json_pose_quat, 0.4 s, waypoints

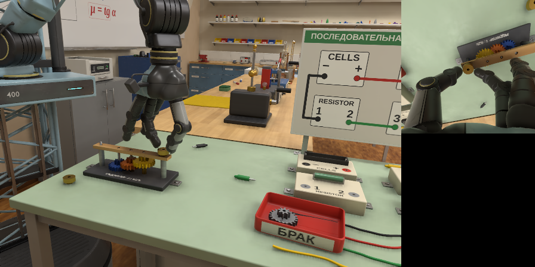R 744 63 925, -1 0 -100, -100 -2 1, 25, tips 0 -25 175, 30 99 175, 0 24 178, -30 103 173. Camera 1235 -385 1148, -62 73 -29, 76 65 3
{"arm": {"position": [0.744, 0.063, 0.925], "rotation": [0.003, 0.713, -0.701, -0.004], "gripper": 0.025, "thumb": [0.000, -0.025, 0.175], "index": [0.030, 0.099, 0.175], "middle": [0.000, 0.024, 0.178], "ring": [-0.030, 0.103, 0.173]}}

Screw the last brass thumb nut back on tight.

{"arm": {"position": [0.721, 0.044, 0.945], "rotation": [0.001, 0.849, -0.528, -0.006], "gripper": 0.034, "thumb": [0.000, -0.030, 0.175], "index": [0.030, 0.119, 0.161], "middle": [0.000, 0.027, 0.178], "ring": [-0.030, 0.122, 0.160]}}
